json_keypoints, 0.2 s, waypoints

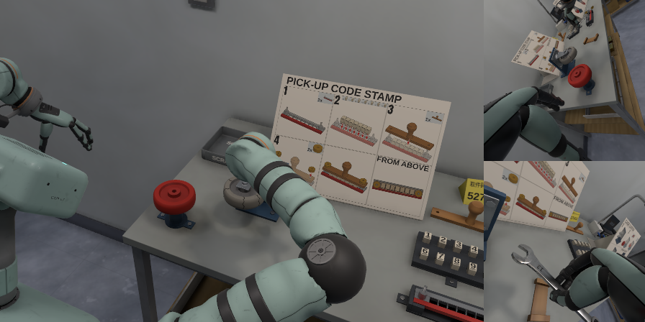R 564 -306 996, 1 -1 -100, 63 -78 1, 9, tips 13 28 104, 17 50 105, 3 50 105. L 480 200 1056, -1 0 -100, -64 76 0, 81, tips 13 10 103, 18 -89 104, 3 -90 105. Base. Camera -156 -493 1682, 74 31 -60, 41 -91 3
{"right": {"points": [562.6, -304.6, 1116.1, 555.0, -294.3, 995.9, 573.4, -317.0, 996.3], "thumb": [12.6, 28.1, 104.3], "index": [17.3, 49.9, 105.2], "middle": [3.1, 49.8, 105.3]}, "left": {"points": [480.2, 200.5, 1175.9, 447.2, 238.9, 1056.1, 512.0, 162.0, 1055.8], "thumb": [12.7, 10.4, 103.3], "index": [17.8, -89.1, 104.2], "middle": [3.4, -89.6, 105.2]}, "base": [0.0, 0.0, 0.000]}

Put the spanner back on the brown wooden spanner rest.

{"right": {"points": [563.0, -345.3, 1032.6, 565.9, -343.0, 912.2, 566.0, -362.9, 913.5], "thumb": [13.7, 37.3, 101.0], "index": [17.0, 43.5, 103.2], "middle": [3.3, 45.7, 103.6]}, "left": {"points": [479.9, 200.9, 1175.8, 446.7, 239.0, 1055.9, 512.1, 162.6, 1055.7], "thumb": [12.7, 10.3, 103.3], "index": [17.8, -89.0, 104.3]}, "base": [0.1, 0.0, 0.000]}
